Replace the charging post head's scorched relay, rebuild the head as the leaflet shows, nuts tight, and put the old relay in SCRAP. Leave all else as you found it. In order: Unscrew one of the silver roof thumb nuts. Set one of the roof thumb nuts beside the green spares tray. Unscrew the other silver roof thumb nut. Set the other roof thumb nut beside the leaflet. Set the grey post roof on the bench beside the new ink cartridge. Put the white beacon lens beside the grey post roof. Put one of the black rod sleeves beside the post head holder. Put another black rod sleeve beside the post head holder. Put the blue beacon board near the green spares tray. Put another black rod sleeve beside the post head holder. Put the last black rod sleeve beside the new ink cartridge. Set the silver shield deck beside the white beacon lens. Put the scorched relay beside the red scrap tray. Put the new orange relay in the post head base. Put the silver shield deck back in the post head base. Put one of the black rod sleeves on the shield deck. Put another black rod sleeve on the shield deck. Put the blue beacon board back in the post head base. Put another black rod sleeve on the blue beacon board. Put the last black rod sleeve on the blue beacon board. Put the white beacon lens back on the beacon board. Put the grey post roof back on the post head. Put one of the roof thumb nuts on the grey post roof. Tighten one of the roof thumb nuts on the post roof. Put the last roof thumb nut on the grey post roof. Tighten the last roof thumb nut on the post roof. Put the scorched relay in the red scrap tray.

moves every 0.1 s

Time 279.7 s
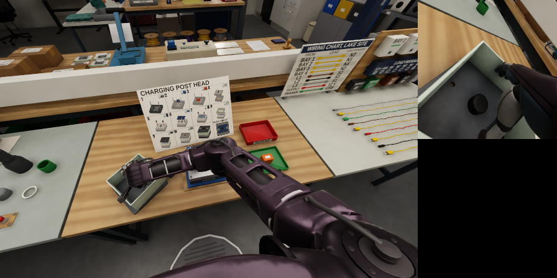C551 R426652312501600502419499558081t501473590i518610590m503611591r489612586l474605571e511591305 E487552

hold
Rt509496499i500499501m501500500r500499501
Rt508499503i500495506m501497503r500494503l500500501
Rt509505507i501487511m501491508r500460510l501483514
Rt504512509i502483512m501486511r501430491l504451516
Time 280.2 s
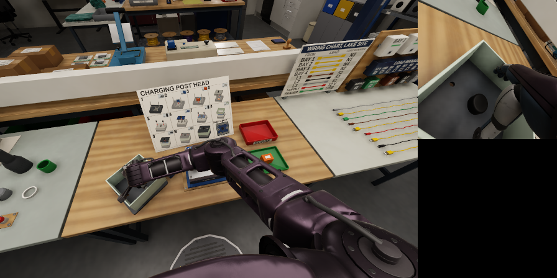C551 R426653312501600502419500558081t509474594i518606595m504607594r489602592l475602574e511591305 E487552

Rt504515509i502483510m501483511r502432472l507432492
Rm501487507r502459462l507445467
hold
Rl501495483
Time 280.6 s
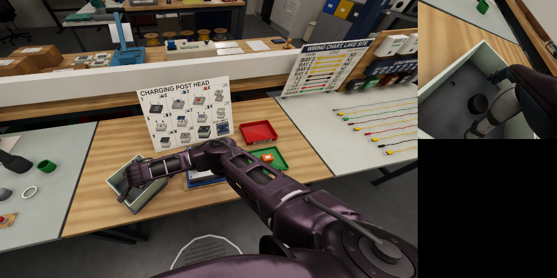C551 R426653312501600501419500558081t512488603i520590604m505591604r491535564l482533562e510591305 E487552

Rl500500495
R501492499t500516502i500489501m500487501r500500497l500501497
R503478500500501500500t500517501i500488500m500487500r500500497e505496505
R511467503500503500500t500515501i500489500m500488500e513490511
